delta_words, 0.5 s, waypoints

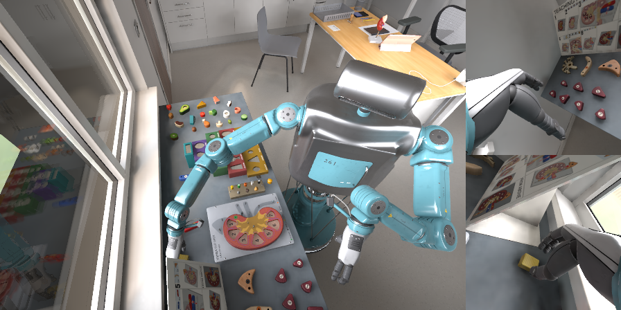R -250 972 238, 0 100 0, -30 0 -95, 43, tips 15 18 124, 24 75 125, 7 76 125. L 292 757 176, 0 100 0, 30 0 95, 96, tips 15 12 123, 21 -106 124, 4 -106 125. Base. Camera 1032, -3 79 61, 100 4 0

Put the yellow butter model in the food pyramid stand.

R down 12 tipaway 0t500500500i500500500 L right 0 B500500500
